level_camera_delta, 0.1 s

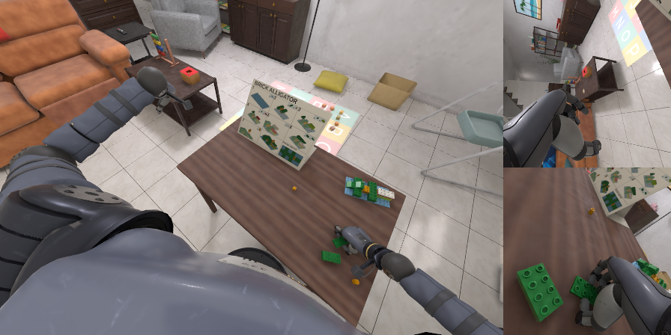R 360 735 113, 0 100 0, -29 0 96, 16, tips 17 25 107, 17 67 108, 6 44 65, -10 40 58, -21 40 53. L -350 430 568, -57 82 11, -19 0 -98, 34, tips 15 -13 124, 15 -80 125, 6 -44 74, -10 -40 66, -21 -39 59. Base. Camera 731, 0 84 54, 100 0 0

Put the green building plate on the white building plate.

R500501501500500500485t500506498i501492497m500501498r499501499l500500499 L500500500t500500500i500500500m500500500r500500500l499500500 B500500500
